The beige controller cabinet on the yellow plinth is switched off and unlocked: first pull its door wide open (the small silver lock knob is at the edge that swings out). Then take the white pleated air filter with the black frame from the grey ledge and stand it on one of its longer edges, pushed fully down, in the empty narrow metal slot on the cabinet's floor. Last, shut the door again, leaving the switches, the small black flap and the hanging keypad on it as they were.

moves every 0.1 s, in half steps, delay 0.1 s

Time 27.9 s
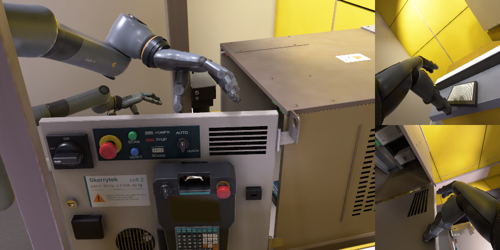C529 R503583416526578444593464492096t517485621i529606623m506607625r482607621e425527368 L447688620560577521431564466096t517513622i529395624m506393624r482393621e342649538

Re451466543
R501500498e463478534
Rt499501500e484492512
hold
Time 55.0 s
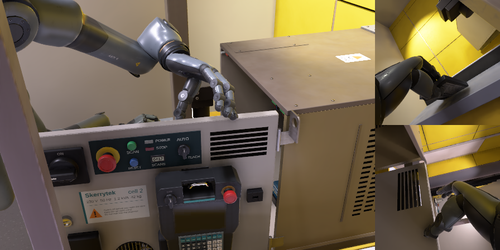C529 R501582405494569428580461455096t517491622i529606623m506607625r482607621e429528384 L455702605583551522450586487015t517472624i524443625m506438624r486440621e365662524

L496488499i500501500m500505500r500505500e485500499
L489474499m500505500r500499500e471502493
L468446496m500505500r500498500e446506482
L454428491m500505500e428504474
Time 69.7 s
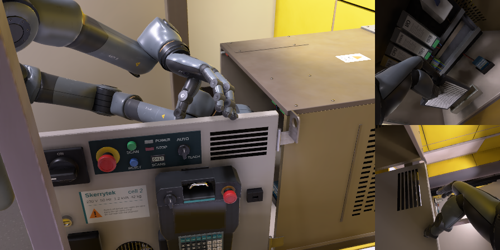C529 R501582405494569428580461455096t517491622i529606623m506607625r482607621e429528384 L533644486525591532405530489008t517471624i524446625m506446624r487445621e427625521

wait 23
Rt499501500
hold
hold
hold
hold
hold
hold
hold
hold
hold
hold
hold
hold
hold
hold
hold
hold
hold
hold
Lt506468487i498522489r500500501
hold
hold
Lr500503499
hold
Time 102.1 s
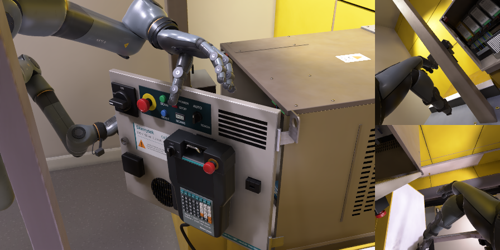C529 R500573413506571430589465472096t517487622i529606623m506607625r482607621e424525381 L451661533567561542448579468096t517513622i529394623m506393625r482393621e348613562

R484516584508456506500e510506489
R482518593508456506500e505502503
R475518599506456507500e503500512
R462514598503454505500e499498513
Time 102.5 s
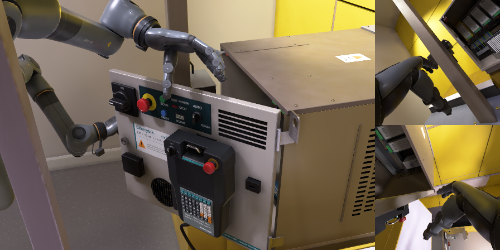C529 R497576432525575439595470503096t517487622i529606623m506607625r482607621e425526379 L451661533567561542448579468096t517513622i529394623m506393625r482393621e348612562

R449506593503454503500e493494506
R432492583502456501500e485492498
R419484571502458501500e491496490
R431492556502466501500e507506488
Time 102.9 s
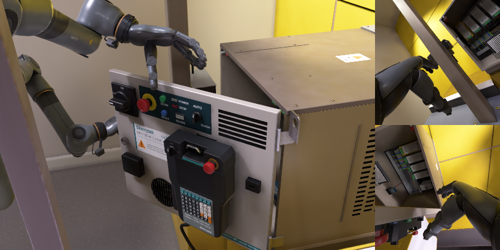C529 R486577453542576451590472534096t517487622i529606623m506607625r482607621e424525380 L451661533567562542448579467096t517513622i529394623m506393625r482393621e348613562

R457510542502476501500e512508499
R486530526
R504540517
R515536519500500500500
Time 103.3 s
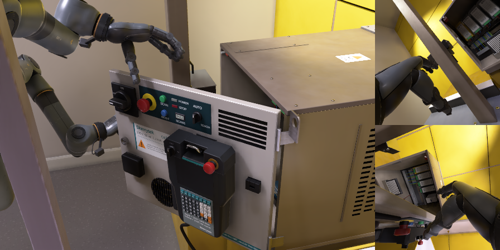C529 R476579463550577461582472550096t517487622i529606623m506607625r482607621e425526380 L451661533567561542448579468096t517513622i529394623m506393625r482393621e348613562

R521526528
R523514536502496500500
R527504543503494497500
R535500549503492495500
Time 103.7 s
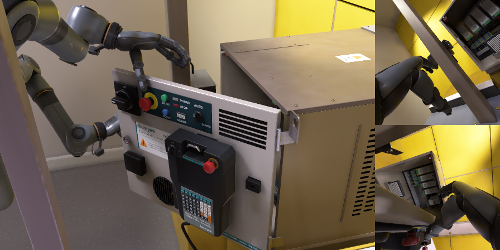C529 R480584468551577461581472551096t516486621i529606623m506607625r482607621e429527387 L451661533567561542448579468096t517513622i529394623m506393625r482393621e348613562

R540498554505490495500e513512536
R549498558505490495500e515514537
R556496560507488494500e520520538
R560496561507488494500
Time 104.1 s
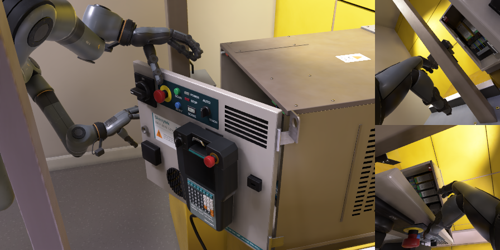C529 R489584480556576467577468555096t517487622i529606623m506607625r482607621e432530395 L451661533567561542448579468096t517513622i529394623m506393625r482393621e348613562

R564498558507488494500
R568498551507488494500t501501500
R569496545507486494500e523530525
R567496539507488494500t501502501e520528522
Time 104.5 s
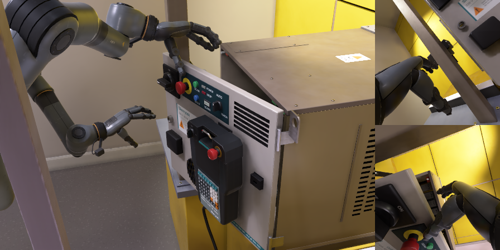C529 R503583493561575475571463560096t517486622i529606623m506607625r482607621e438537403 L451661533567561542448579467096t517513622i529394623m506393625r482393621e348613562

R561496532507490494500e521528518
R554498526507490496500t500501500e519524512
R548498519505492497500
R538498513505494497500t499500500
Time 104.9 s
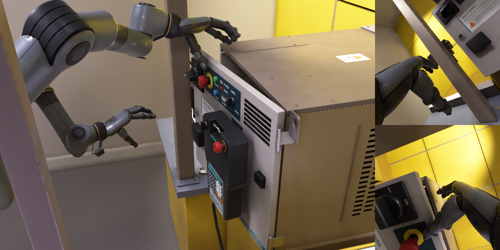C529 R517582501565574483565458564096t517488622i529606623m506607625r482607621e442543407 L451661533567561542448579467096t517513622i529394623m506393625r482393621e348612562

R533498510506494499500
R527498508504494499500
R522500507
R520500505501498498500t500501500
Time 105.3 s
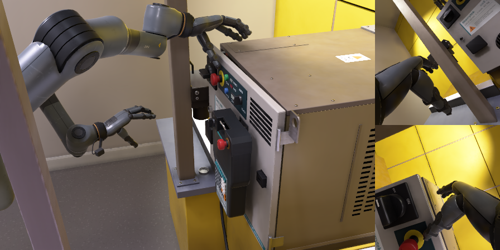C529 R524582504566574488561455565096t517486622i529606623m506607625r482607621e445547409 L451661533567561542448579467096t517513622i529394623m506393625r482393621e348613562

R517500504
R513500501
R511500501
Rt500504502
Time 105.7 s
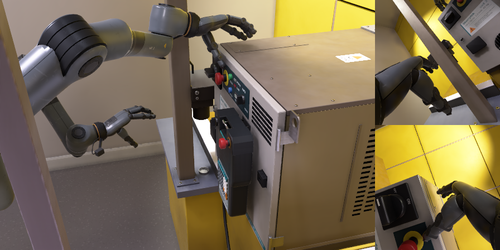C529 R527582505567573489561455565096t517484621i529606623m506607625r482607621e446549410 L451661533567561542448579467096t517513622i529394623m506393625r482393621e348612562

Rt500505502
Rt500507502
R506502499
Rt499509503
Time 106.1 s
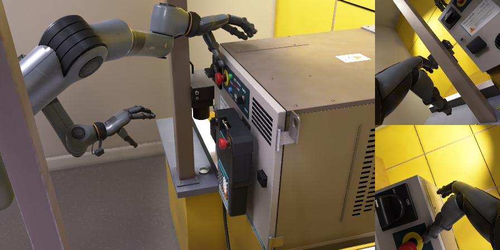C529 R528582505567573488561455565096t517483620i529606623m506607625r482607621e446549411 L451661533567561542448579468096t517513622i529394623m506393625r482393621e348612562

Rt499509503
Rt499510503
Rt499511503
Rt499512503
hold
Rt499513503
Rt499513503
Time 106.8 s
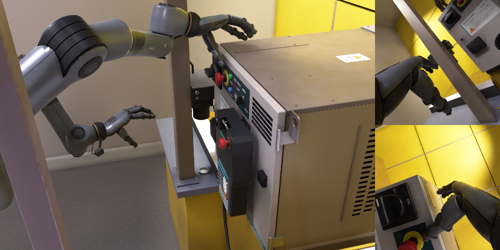C529 R527582505567573488561455565096t517485621i529606623m506607625r482607621e446549411 L450661533567561542448579468096t517513622i529394623m506393625r482393621e348613562

Rt499513503
hold
Rt498511503
Rt498510502
Rt498509502
R504498499t498509502
R486492495t498507501e491484490
R465484492e485470481
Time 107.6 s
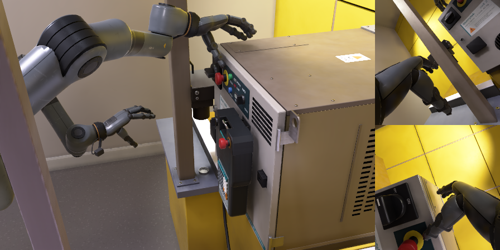C529 R527582504567574488561455565096t517487621i529606623m506607625r482607621e446549410 L451661533567561542448579468096t517513622i529394623m506393625r482393621e348612562

R446466489e479462474
R430450484t501497500e474456469
R415450480e469452466
R405458480t502496500e464452463
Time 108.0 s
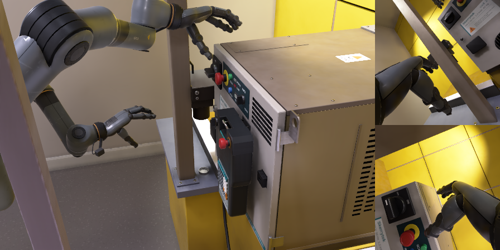C529 R514574502568573489560454565096t516490622i529606623m506607625r482607621e441541405 L451661533567561542448579468096t517513622i529394623m506393625r482393621e348613562

R409466481t501498500e466460469
R426472483e470470477
R458484490
hold
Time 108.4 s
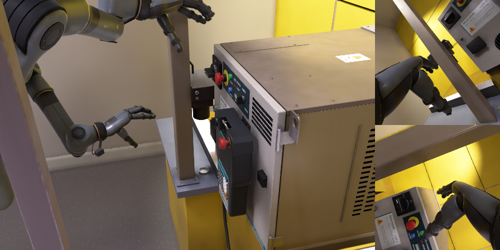C529 R497567498568573490560454565096t517487622i529606623m506607625r482607621e434533398 L451661533567561542448579468096t517513622i529394623m506393625r482393621e348613562

R500500500
hold
hold
hold
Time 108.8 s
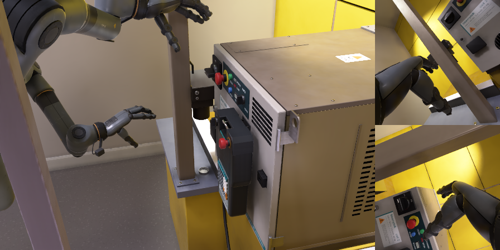C529 R496567498567573489560454565096t517487622i529606623m506607625r482607621e434532397 L451661533567562542448579467096t517513622i529394623m506393625r482393621e348613562

hold
hold
hold
hold
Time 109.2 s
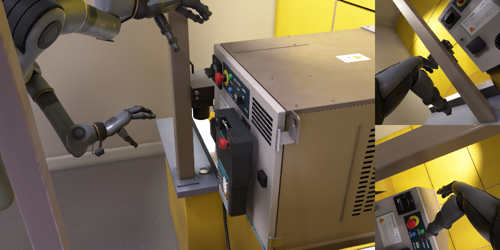C529 R496567498567573489560454565096t517487622i529606623m506607625r482607621e434532397 L451661533567561542448579468096t517513622i529394623m506393625r482393621e348613562

hold
hold
hold
hold
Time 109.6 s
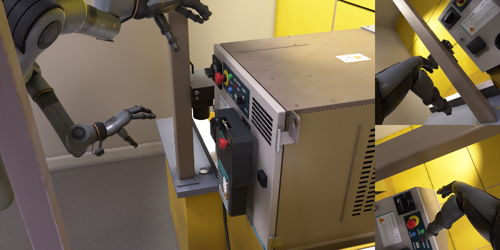C529 R496567498567573489560454565096t517487622i529606623m506607625r482607621e434532397 L451661533567561542448579468096t517513622i529394623m506393625r482393621e348613562

hold
hold
hold
hold
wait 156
done
